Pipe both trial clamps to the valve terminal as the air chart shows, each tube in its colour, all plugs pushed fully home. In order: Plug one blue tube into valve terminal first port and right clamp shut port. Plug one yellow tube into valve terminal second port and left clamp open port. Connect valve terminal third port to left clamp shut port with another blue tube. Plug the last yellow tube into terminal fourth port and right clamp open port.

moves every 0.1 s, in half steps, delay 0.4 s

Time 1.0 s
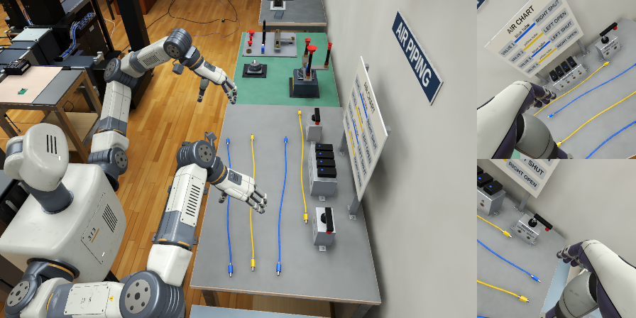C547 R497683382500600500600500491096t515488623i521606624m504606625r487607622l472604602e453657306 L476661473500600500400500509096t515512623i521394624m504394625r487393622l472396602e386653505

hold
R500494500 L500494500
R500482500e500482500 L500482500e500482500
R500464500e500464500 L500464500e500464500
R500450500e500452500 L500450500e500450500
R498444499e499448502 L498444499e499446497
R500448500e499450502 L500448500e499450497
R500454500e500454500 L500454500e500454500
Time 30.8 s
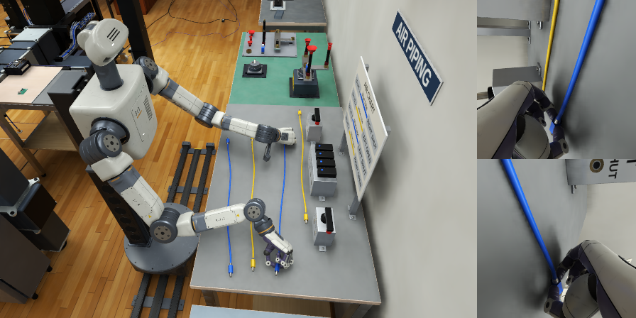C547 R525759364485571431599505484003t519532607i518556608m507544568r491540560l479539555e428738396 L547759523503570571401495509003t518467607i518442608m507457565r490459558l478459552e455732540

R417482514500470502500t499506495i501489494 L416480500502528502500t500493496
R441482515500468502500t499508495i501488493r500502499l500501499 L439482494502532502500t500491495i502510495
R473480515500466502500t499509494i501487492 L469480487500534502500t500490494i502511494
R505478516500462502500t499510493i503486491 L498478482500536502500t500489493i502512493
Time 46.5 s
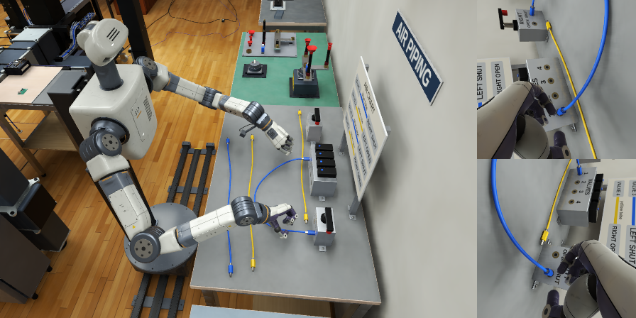C547 R536737389560569459550507586015t517526606i517568607m506543574r490540566l478540559e421723370 L545739493566569528466493594015t517474606i517432608m506457574r490460566l478460559e457724562

R455500472502540498500 L449502553500460500500
R455500472500540500500 L449502555500458500500
R455500472500542500500 L449500553500458500500
R455500472500542498500 L449500553500458500500
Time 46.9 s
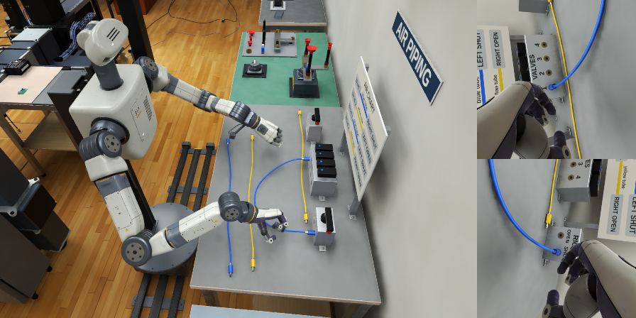C547 R526737382547569445573505568015t517526606i517568607m506543574r490540566l478540559e414728370 L533738504556569545441496581015t517474606i517432608m506457574r490460566l479461560e450730565

R455502472502540498500 L449502553500460500500
R457506472502540500500 L452506551500460500500
R466518477502542500500 L460520542500460500500
R474534484500540500500 L471536531500460500500
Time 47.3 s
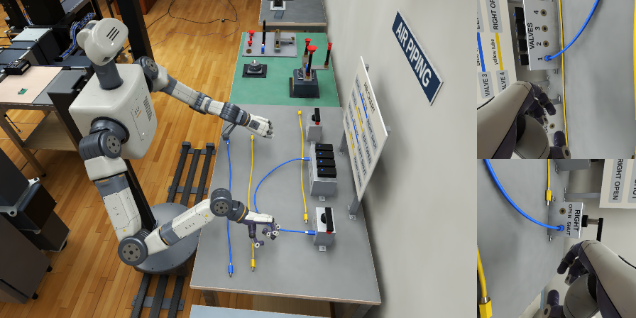C547 R518737377533569436587503548015t517526606i517568607m506543574r490540566l478540559e409732373 L524738514544569557423497563015t517474606i517432608m506457574r490460566l479461560e444734567

R487552491500538500500 L484554520500462500500
R493560495500534500500 L493560509500466500500
R498550498500524500500 L498552502500474500500
R500534500500516500500 L498534500500484500500
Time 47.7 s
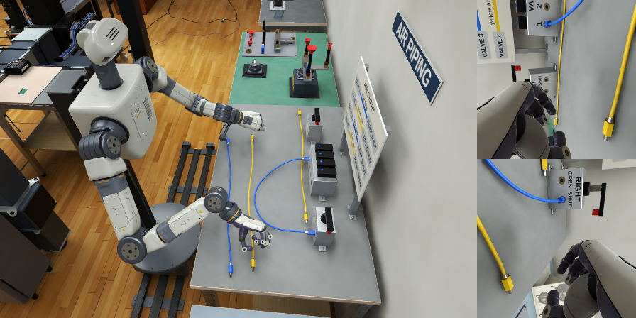C547 R508738370515570430598501521015t517526606i517568607m506543574r490540566l478540559e407736377 L513738525527570566408499539015t517474606i517432608m506457574r490460566l479461560e439737567

R500516502 L498516500500492500500
R500506502
hold
hold
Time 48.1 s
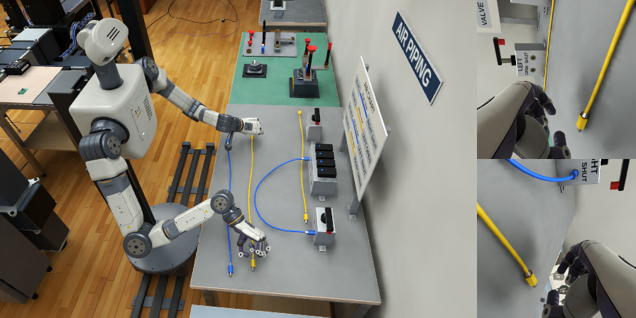C547 R504749368496571429600500494015t517526606i517568607m506543574r490540566l478540559e408741384 L509750529509570570401500513015t517474606i517432608m506457574r490460566l479461560e436741562

hold
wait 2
L498498500
L496496500
hold
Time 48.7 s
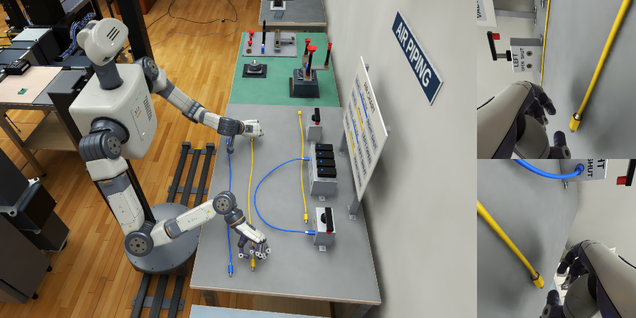C547 R504751369493571430600500491015t517526606i517568607m506543574r490540566l478540559e408742386 L509752529507570571400500509015t517474606i517432608m506457574r490460566l479461560e435742561

hold
R500502498 L500502500
R502512498500496502500 L500512498500496504500
R502526496501492506500 L500526498499490508500
R502538496501490508500 L502536498499488508500
R502542496501492506500 L502540498501490506500
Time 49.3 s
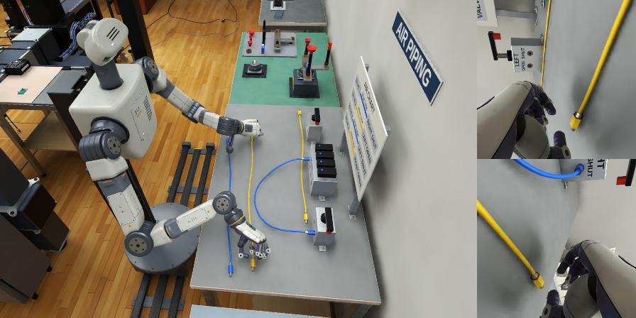C547 R504751369494571430600500491015t517526606i517568607m506543574r490540566l478540559e408742386 L508751529507570571400500509015t517474606i517432608m506457574r490460566l479461560e435742561

R502534500 L500532498
R500522502 L500520500
L500510502
L500506500
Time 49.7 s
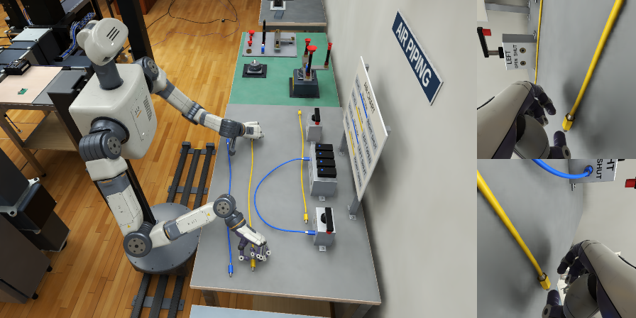C547 R505755368494571429600504495015t517526606i517568607m506543574r490540566l478540559e407741385 L508756529500571571400496504015t517474606i517432608m506457574r490460566l479461560e435743558

R500506500i500499501
Li500500501
hold
Rt500505500i500495500 L500504500500500502500t500495500i500504501
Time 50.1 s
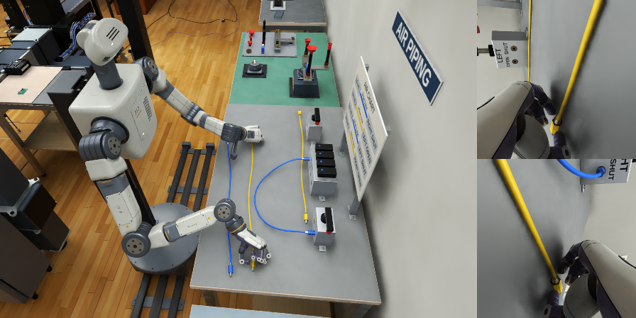C547 R505760368495570429600504497015t517526606i517568607m506543574r490540566l478540559e405742385 L508760528498571571400495502015t517474606i517432607m506457574r490460566l479461560e434743557

hold
Ri501495500 Li500505500
Rt500502500i500495501 Li500505500
Lt500499500
Rt500497500i501495500 Lt500503500i500505500
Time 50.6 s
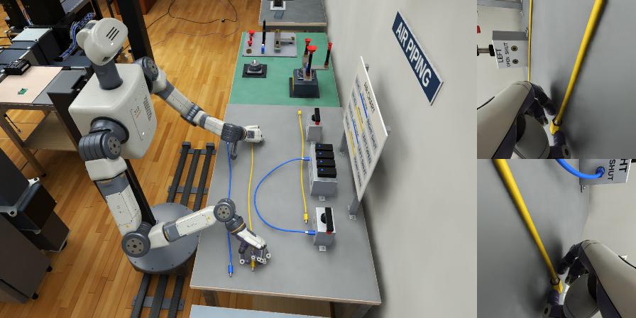C547 R505760368495571429600504497012t517528607i517566607m506543574r490540566l478540559e405742385 L508760528498571571400495502012t517472606i517433608m506457574r490460566l479461560e434744557

Ri501495500 Li500505500
Rt500497500i501495500 Lt500503500
Ri500495500 Li500504500
Ri500495500 Li500504501
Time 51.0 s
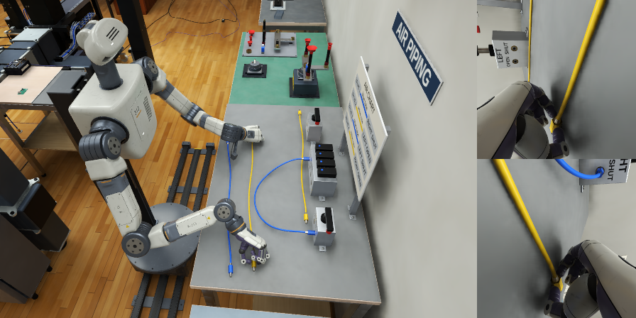C547 R505760368495571429600504497007t517531607i518562608m506543574r490540566l478540559e405742385 L508760528498571571400495502007t517469606i518437607m506457574r490460566l479461560e434744557

Ri500495500 Li500504501
Rt500501500i500500501 Li500504500
Rt501506498i501497498m500500499r500500499 Li500505500
Rt501511496i502493496m500500497r500500497l501500498
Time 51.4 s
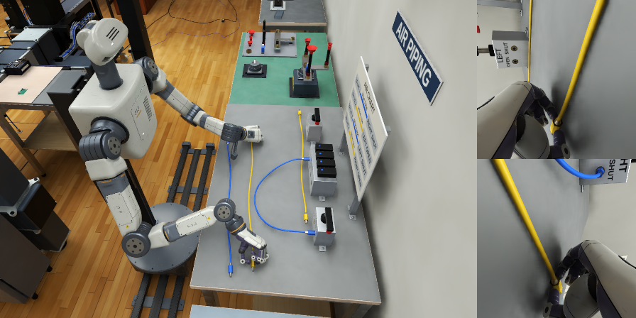C547 R505760368495571429600504497008t517528606i518558608m506543574r490540566l478540559e405742385 L508760528498571571400495502009t517472606i518441607m506457574r490460566l479461560e435744557

Rt501512495i502489494 Lt500497499i500502499
Ri502488493m500500497r500500497l501501497 Lt501492497i501505496m500500497r500500497l500500498
Rt501512494i502487493m500500497r500500497 Lt501488495i502509494
Rm500500497r500500497l500500498 Lt501488495i502511494m500500497r500500497l501500497
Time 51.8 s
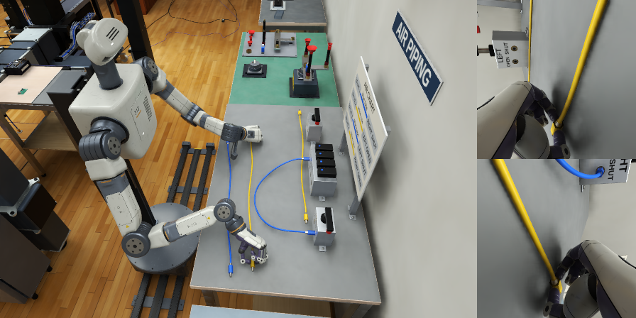C547 R505760368495571429600504497006t517529607i519556607m506543574r490540566l478540559e405742385 L508760528498571571400495502007t517473606i519444608m506457574r490460566l479461560e435744557

R502506500500500502500m500500497r500500497l500500498 Lt500490495m500500497r500500497
R502504500 L502504500m500500497r500500497l501499497
R502496500500498502500m500500497r500501497l500501498 L500500498500502502500m500500497r500500497
R500484500500494500500 L500490498500506502500
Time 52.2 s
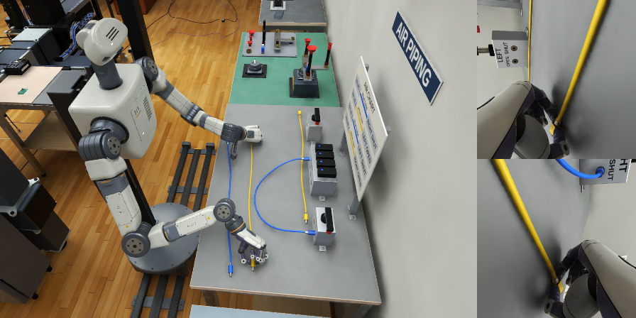C547 R505760368495571429600504497003t518532607i518557608m506543570r490540562l479540556e405742385 L508760528498571571400495502004t518469607i519444607m506457572r490460564l479461558e434744557

R502470502500490498500t500509494i503488493m500500497r500501498l500501498 L502474500502512502500m500500497r500499497l500500498
R505458508502482498500t499505496i502491495m500501498r500501498l500501498 L506456501502520502500t501494495i499511493m500500497l500500498e515486527
R514452521502474498500t499503497i502492496m500501498 L514452501500528500500t501498497i498508495m500500497r500499497l500500498
R523454536504468498500m500501499r499501499 L528456503500536500500t500500498i497506496m500500497l500499498
